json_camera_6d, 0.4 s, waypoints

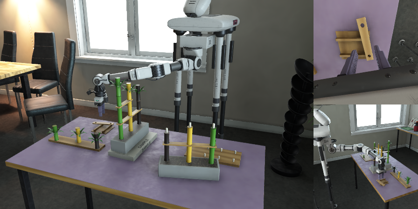R -357 56 1770, 1 94 35, 15 -35 92, 40. Base. Camera 761, -1 -94 -35
{"arm": {"position": [-0.357, 0.056, 1.770], "rotation": [-0.988, -0.043, 0.146, 0.152, -0.349, 0.925], "gripper": 0.040}, "base": [0.000, 0.000, 0.000]}

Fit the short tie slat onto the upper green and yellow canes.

{"arm": {"position": [-0.354, 0.118, 1.794], "rotation": [-0.987, -0.047, 0.154, 0.160, -0.348, 0.924], "gripper": 0.040}, "base": [0.000, 0.000, 0.000]}
